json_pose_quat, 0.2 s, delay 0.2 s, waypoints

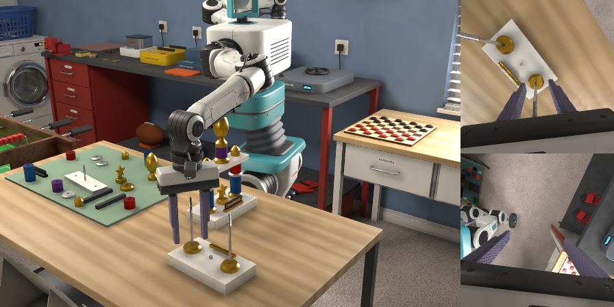R 138 -506 1093, 0 0 -100, 0 -100 0, 128. L -146 750 925, 0 0 -100, 72 69 0, 54. Base. Camera -684 1619 1506, 42 -84 -35, -90 -44 -1
{"right": {"position": [0.138, -0.506, 1.093], "rotation": [0.000, 1.000, 0.000, 0.000], "gripper": 0.128}, "left": {"position": [-0.146, 0.750, 0.925], "rotation": [0.001, 0.391, 0.920, 0.001], "gripper": 0.054}, "base": [0.000, 0.000, 0.000]}

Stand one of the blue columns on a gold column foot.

{"left": {"position": [-0.063, 0.729, 0.945], "rotation": [0.001, 0.395, 0.919, -0.001], "gripper": 0.046}, "base": [0.000, 0.000, -0.001]}
